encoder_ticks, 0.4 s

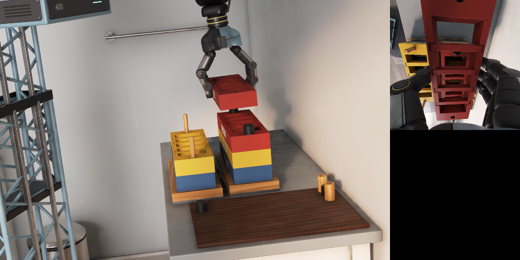R joints -22 47 2 126 -56 2 55, 534 212 241, 9 4 -100, 91 41 10, 94, tips 0 -60 176, 30 57 178, 0 57 178, -30 57 178. Torso joints 819. Base. Camera 1041 -1423 537, -35 91 -24, 94 33 -9
1799,2582,2076,3485,1411,2071,2677,94,0,-60,176,30,57,178,0,57,178,-30,57,178,819,0,0,2048

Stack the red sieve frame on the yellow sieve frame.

1696,2598,1856,3613,1464,1870,2586,79,0,-31,173,30,41,177,0,40,177,-30,41,177,818,0,0,2048
